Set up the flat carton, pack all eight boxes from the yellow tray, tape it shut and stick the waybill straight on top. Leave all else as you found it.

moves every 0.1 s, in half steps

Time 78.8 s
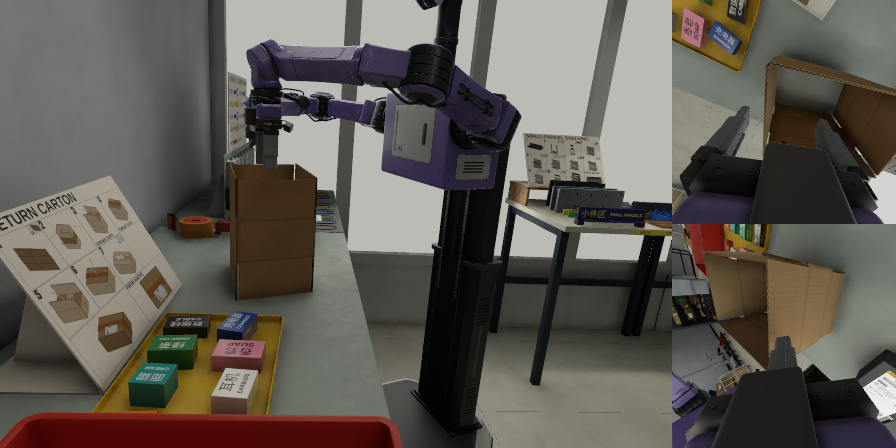C515 R452540563524571433452568555000e484499670 L463534496499600500467500594094e541483466

R506530485500506500500 L489544506501504498500
R514554469500510500500 L478580514500508500500e474542510
R524556447 L473582536e464544521
R523532429 L472548553
R523526423 L475520566500502500500
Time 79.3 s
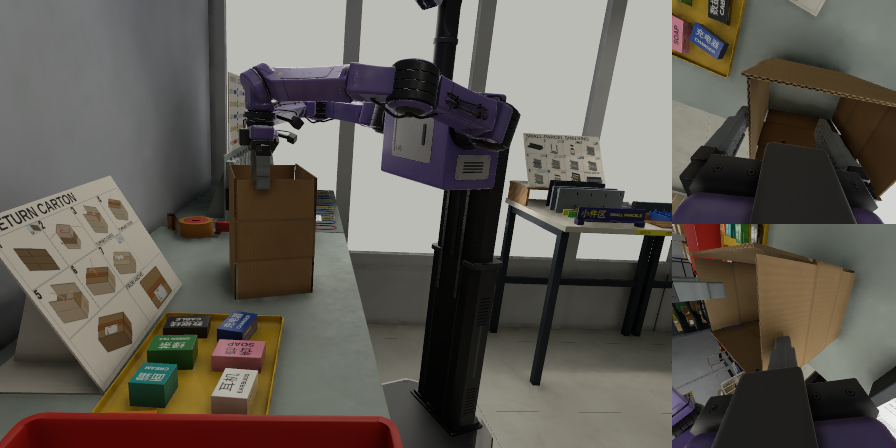C515 R455548554521570432455568557000e482500667 L458546502500600500470500595094e536489469

R525534430 L481520568
R520550445 L482532571
R513556460 L480546570e470526539
R507556475 L478560565
R506548487501500503500 L481568557
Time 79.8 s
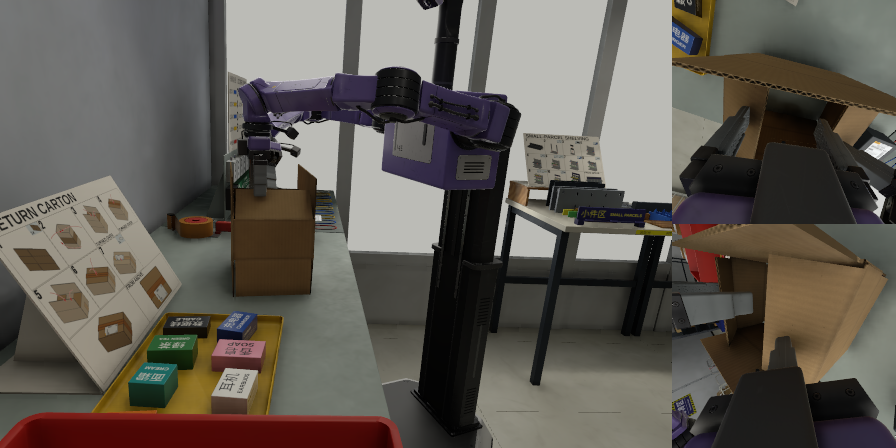C515 R458558543521570432455569557000e476501658 L454554516501600499471501596094e529492478

R505518498501496512500 L487568540
R508484506500490524500 L493558525
R512446512500482544500e517472530 L497536512
R517418516497476560500e526466540
R518400519497474571500e531466544
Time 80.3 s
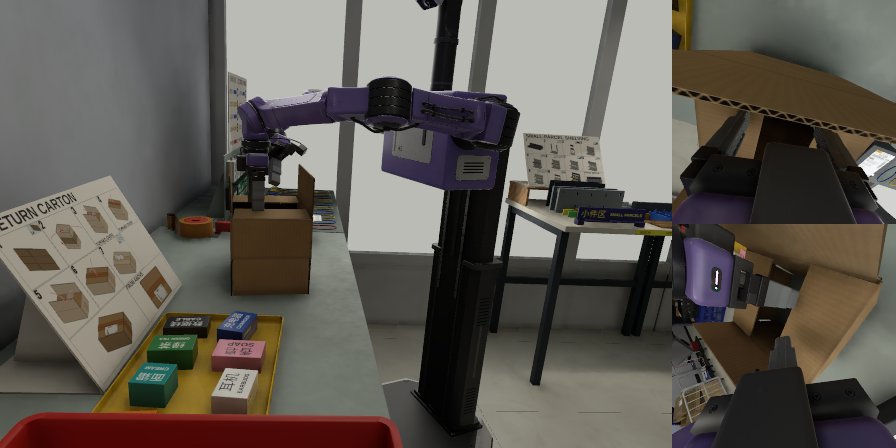C515 R461550545508574433432553550000e478498661 L453562520500600500471500596093e527497482

R522398519497474571500
R543412511497476560500
R571434499499482546500
R609464485499488526500
R630490468e491468472
